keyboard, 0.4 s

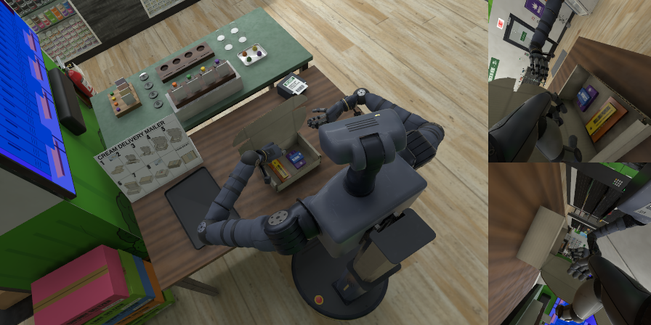R 96 1148 833, -91 26 32, -33 -1 -94, 62, tips 15 8 124, 21 85 125, 4 85 125, -12 86 121, -27 88 109. L -97 1185 659, -13 94 32, -89 4 -46, 29, tips 16 -17 107, 16 -77 107, 7 -43 74, -10 -41 65, -22 -39 59. Base. Camera 2111, -17 86 48, 98 19 0

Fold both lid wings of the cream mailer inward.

L> a53 r20 s17 i23 e14 j5 z7 thumb -1 4 6 index -1 -5 6
